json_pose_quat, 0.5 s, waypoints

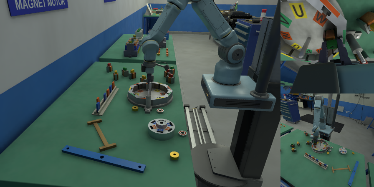R 510 156 67, 0 0 -100, 17 -99 0, 23. Base. Camera 447 1223 498, 9 -90 -43, -99 -11 1
{"arm": {"position": [0.510, 0.156, 0.067], "rotation": [0.001, 0.996, 0.086, 0.002], "gripper": 0.023}, "base": [0.000, 0.000, 0.000]}

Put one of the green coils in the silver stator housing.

{"arm": {"rotation": [0.000, 0.996, 0.086, 0.001], "gripper": 0.039}}
